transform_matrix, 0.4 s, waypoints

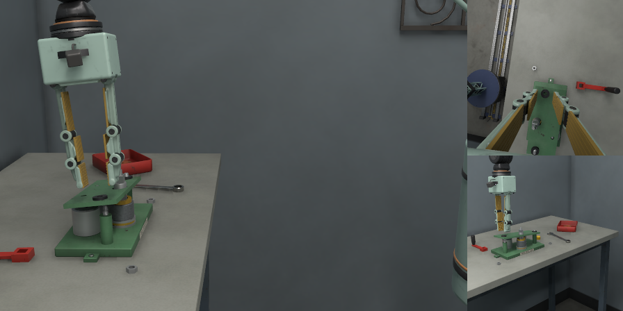R 650 -608 150, 2 14 -99, 58 -81 -10, 44. Base. Camera 1315 198 440, -78 -58 -25, -60 80 0
matrix: 0.815 0.579 0.020 0.650 0.571 -0.808 0.142 -0.608 0.098 -0.104 -0.990 0.150; gripper: 0.044
base: 0.000 0.000 0.000

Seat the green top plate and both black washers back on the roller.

matrix: 0.814 0.581 0.029 0.651 0.571 -0.807 0.149 -0.606 0.110 -0.104 -0.988 0.130
